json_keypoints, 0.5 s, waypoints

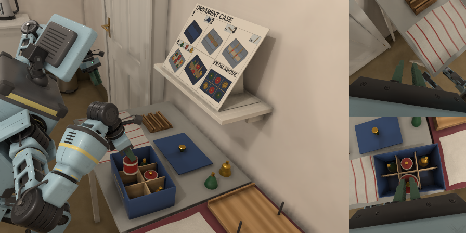R 398 -443 951, 42 0 -91, 1 -100 1, 11. L 450 224 931, 25 -33 -91, -75 -66 3, 22. Base. Camera 146 -1172 1587, 42 74 -52, 89 -46 7
{"right": {"points": [348.4, -442.6, 1060.3, 398.2, -427.2, 951.1, 398.5, -458.7, 951.4]}, "left": {"points": [419.7, 263.6, 1040.0, 434.7, 210.5, 931.4, 465.8, 238.0, 930.2]}, "base": [0.0, 0.0, 0.000]}

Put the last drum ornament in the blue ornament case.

{"right": {"points": [346.8, -442.1, 1011.3, 397.1, -431.6, 902.4, 397.3, -451.9, 902.5]}, "left": {"points": [419.6, 263.4, 1040.1, 434.6, 210.4, 931.5, 465.7, 237.9, 930.3]}}
